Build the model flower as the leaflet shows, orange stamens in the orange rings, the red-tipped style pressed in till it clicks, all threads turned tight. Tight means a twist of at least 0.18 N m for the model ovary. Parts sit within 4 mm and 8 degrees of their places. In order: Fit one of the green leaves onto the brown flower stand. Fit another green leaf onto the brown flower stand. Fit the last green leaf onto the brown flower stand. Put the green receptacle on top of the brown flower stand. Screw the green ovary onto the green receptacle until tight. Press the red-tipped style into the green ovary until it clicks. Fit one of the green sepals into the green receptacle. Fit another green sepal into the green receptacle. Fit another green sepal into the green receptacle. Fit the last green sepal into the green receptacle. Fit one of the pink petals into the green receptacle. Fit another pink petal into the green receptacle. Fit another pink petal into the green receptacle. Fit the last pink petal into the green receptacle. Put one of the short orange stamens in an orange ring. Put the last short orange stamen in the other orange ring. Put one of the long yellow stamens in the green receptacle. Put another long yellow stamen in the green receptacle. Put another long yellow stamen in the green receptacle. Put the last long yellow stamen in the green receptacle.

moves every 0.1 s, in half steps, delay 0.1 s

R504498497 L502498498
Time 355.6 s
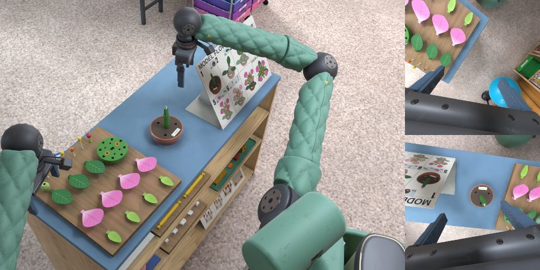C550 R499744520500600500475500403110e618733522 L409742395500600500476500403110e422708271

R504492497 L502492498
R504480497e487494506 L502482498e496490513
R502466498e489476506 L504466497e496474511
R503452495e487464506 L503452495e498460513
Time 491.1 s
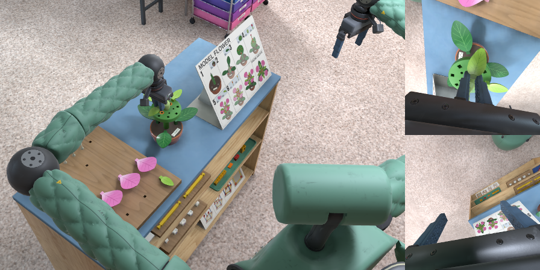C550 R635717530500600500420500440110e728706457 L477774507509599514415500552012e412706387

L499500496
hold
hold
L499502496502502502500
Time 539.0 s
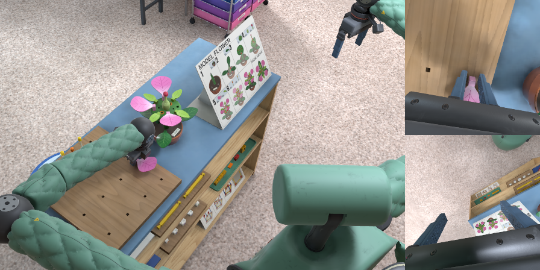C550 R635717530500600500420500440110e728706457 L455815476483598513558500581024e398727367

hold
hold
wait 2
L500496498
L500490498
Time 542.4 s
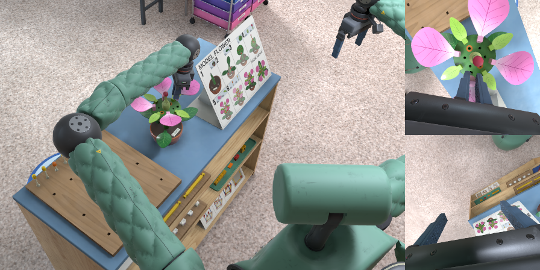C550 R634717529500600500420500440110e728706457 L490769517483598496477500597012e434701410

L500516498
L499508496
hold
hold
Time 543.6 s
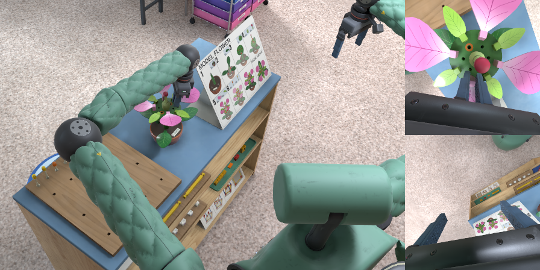C550 R635717529500600500420500440110e728706457 L490778517483599497477500597012e434706411

L500508498
L499506496
hold
hold
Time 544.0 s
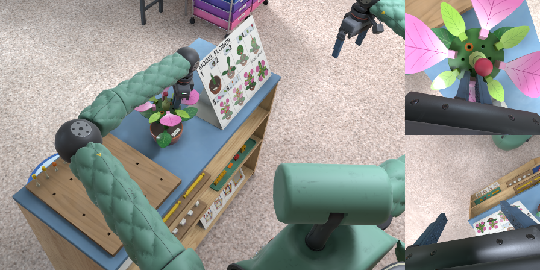C550 R635717530500600500420500440110e728706457 L490780517483599497477499597012e434707411

hold
L500498498500500500510
L500498498500500500507
L499496496
hold
L499492496
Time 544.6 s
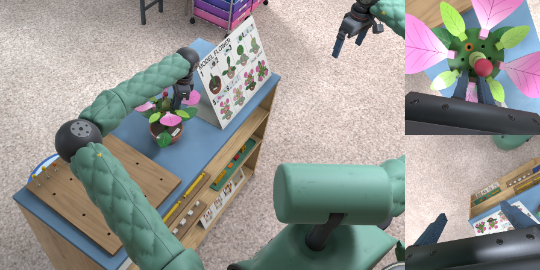C550 R635717529500600500420500440110e728706457 L490781517483599496477500597019e433707411

L502486498e514498512
L502472498e514492510
L499458496e514486508
L499438496e513480506
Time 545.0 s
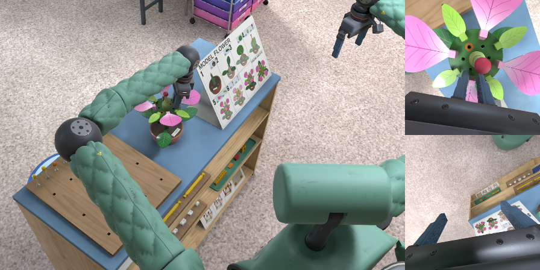C550 R635717530500600500420500440110e728706457 L490778517483599496477500597019e434705411

L499418496e518470507
L497400494500500500505e516460501
L491384494e516456497
L473386485e504458487
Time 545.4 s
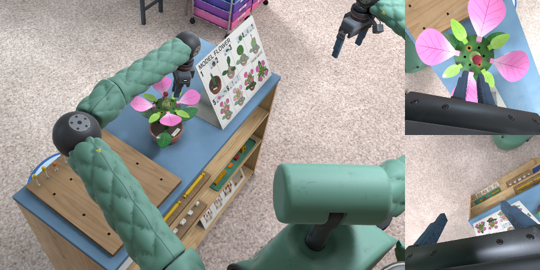C550 R635717530500600500420500440110e728706457 L490762517483599497477499597019e435697409

L444400470500498498500e482466469
L417430456501498496500e459482455
L399468447501498496500e445502445
L395504446501498496500e441520446
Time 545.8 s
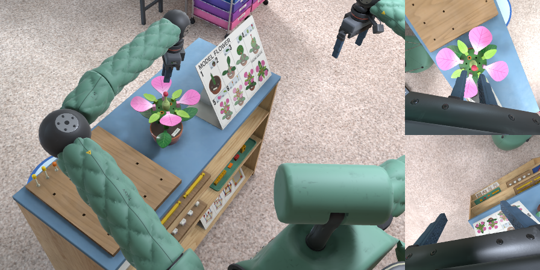C550 R635717529500600500420500440110e728706457 L479741511485599497476499597024e429688399

L397532446501498496500e439536444
L401546449501500494500e444540447
L401550449e448542446
L401550447501498496500e449544444
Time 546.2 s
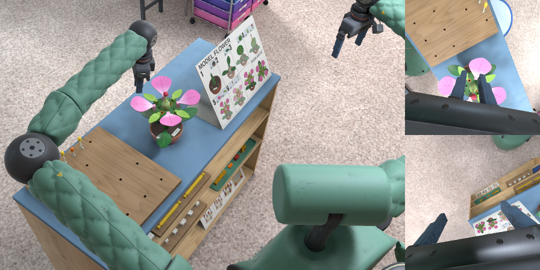C550 R634717529500600500420500440110e728706457 L457747500489599498475499597024e414693384

L401548447501498494500e456540445
L399546447
L401546449501498496500
L401548449501498496500e466540447
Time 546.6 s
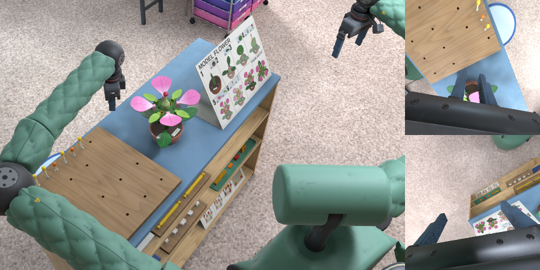C550 R635717529500600500420500440110e728706457 L435758489492600498475500597024e402701368

L401550449501498496500e470536448
L399548447501498496500e472540448
L399548447501500494500e474542448
L401548449503500493500e477542453
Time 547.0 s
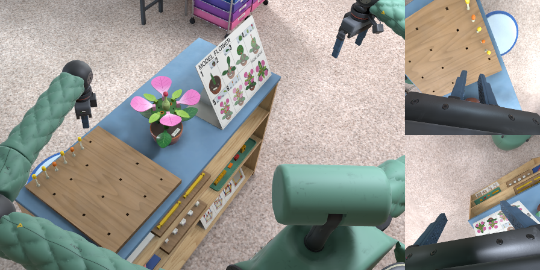C550 R634717530500600500420500440110e728706457 L413769479496600499473500596024e394709353

L401546449e482536457
L406558450502498498500e485540464
L422568459e489542475
L441576468e494538487
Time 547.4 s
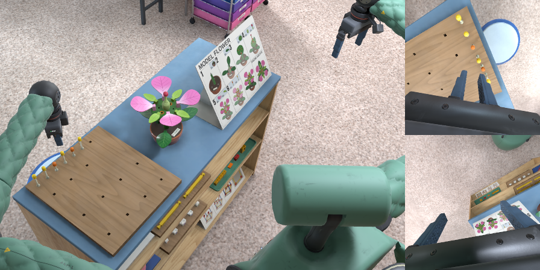C550 R634717529500600500420500440110e728706457 L392781468499600500473500596024e390716341

Re491508516 L468574481500500500500
L488562492
L497546496
L499534496
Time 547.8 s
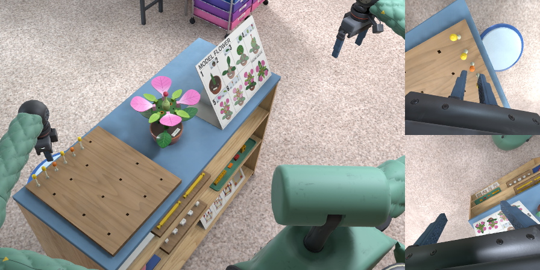C550 R635717530500600500420500440110e728705456 L384797464500600500473500596024e388723338

L502520498
L502512498
hold
hold
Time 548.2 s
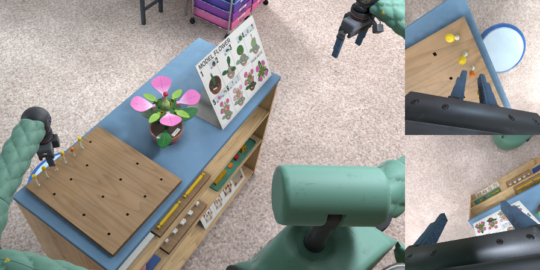C550 R634717530500600500420500440110e728705456 L384802464500600500472500596024e388726338

hold
L500508498
L500520498
L500524498
L500520498
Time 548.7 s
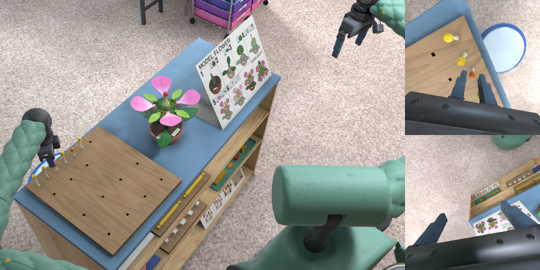C550 R635717530500600500420500440110e728705456 L384805464500600500473500596024e388727339

L500514498
L499508496
L499504496
L499502496500500498476
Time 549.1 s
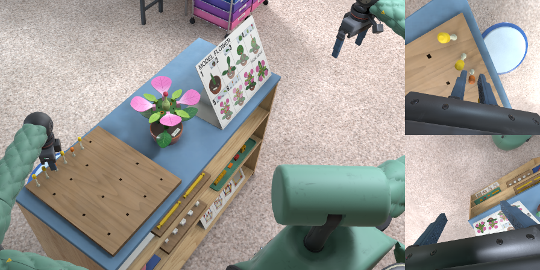C550 R634717530500600500420500440110e728705456 L384809464500600500473500596024e388729339

L500500498
hold
hold
L499496496
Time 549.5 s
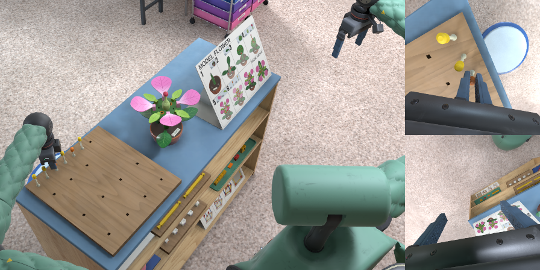C550 R634717530500600500420500440110e728705456 L384809464501600500473500596011e388730339

L499490496
L500482498e504492509
Re491512518 L500478498
L500472498
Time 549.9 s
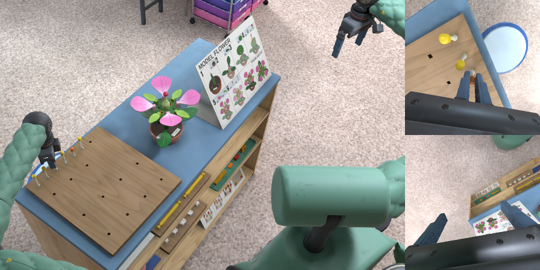C550 R634717529500600500420500440110e728706457 L384807464501600500473500596011e388728339

L500458498
L501444496
L506418501500504500500
L518404509500508500500
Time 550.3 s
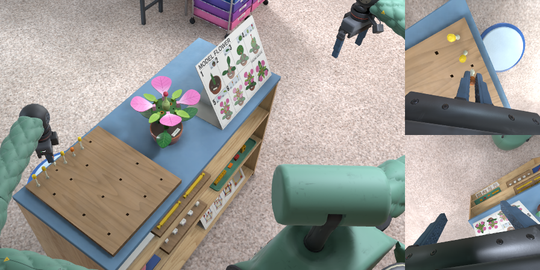C550 R634717530500600500420500440110e729705456 L384797464501600500473500596011e388724338

L545406522500516500500e510466535
L570412536500526500500e517460548
Re491516518 L585424546500538500500e519468562
L592430550500548500500e522476567
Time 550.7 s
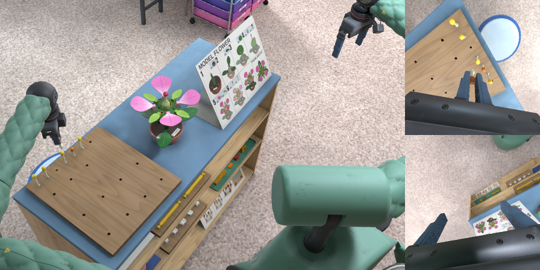C550 R635717529500600500420500440110e729705456 L395778471500600500488500599011e390716342

L592432550500554500500e525476571
L592436548500554500500e529476572
L594434550502554500500e532476576
L594432550502556500500e534478577
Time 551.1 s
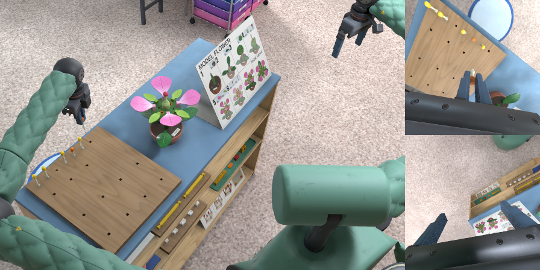C550 R634717530500600500420500440110e728706457 L415764482500600500528500596011e395709355

L592434548500556500500e539478578
L592436548500554500500e543478582
L592434550500554500500e547478581
L592432550502554500500e552476584
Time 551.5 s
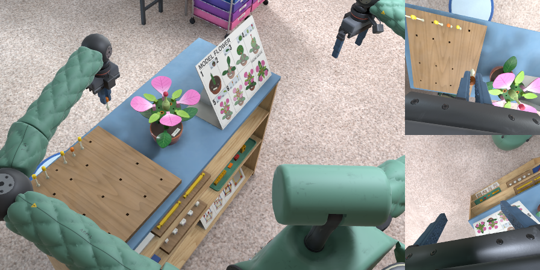C550 R635717530500600500420500440110e728706457 L436750494500600500564500577011e402703369

L596432550502556500500e556478583
L592436546500554500500e559478581
L594434550500556500500e566480584
L594442550502554500500e571482587
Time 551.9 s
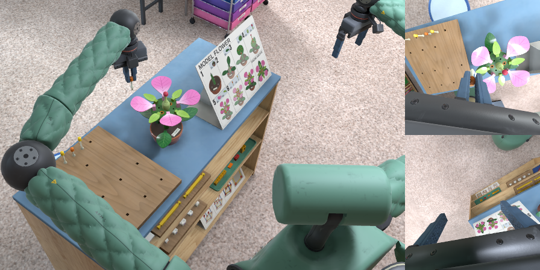C550 R635717530500600500420500440110e728706457 L456736505500600500590500543011e413697384

L599470553502550500500e573494586
L599502553500546500500e572510585
L587544545500538500500e561534578
L570578536502528500500e544552563
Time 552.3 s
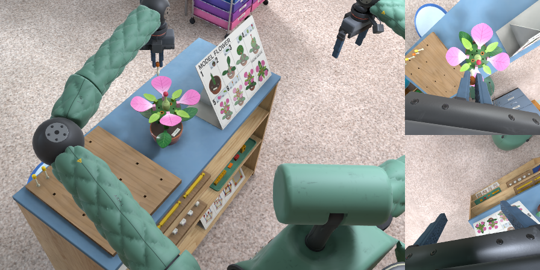C550 R635717530500600500420500440110e728706457 L478732517500600500600500508011e426694400

L540602521502516500500e522564541
L515606505502506498500e507562525
L501594496e501554518
L499576494
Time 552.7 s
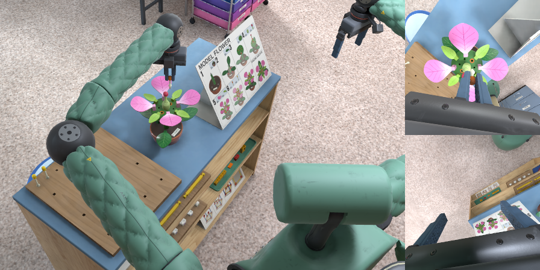C550 R634717530500600500420500440110e728706457 L485755522501600500600499497011e430705407

L501554496
L502540498
L500528498
L498516498
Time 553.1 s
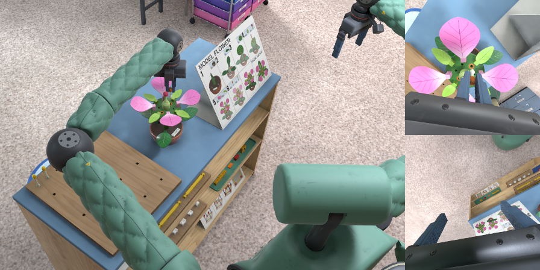C550 R635717529500600500420500440110e728706457 L486767522501600500600499497011e428712407

L497504496
L499500496
hold
hold
L499504496500502502500
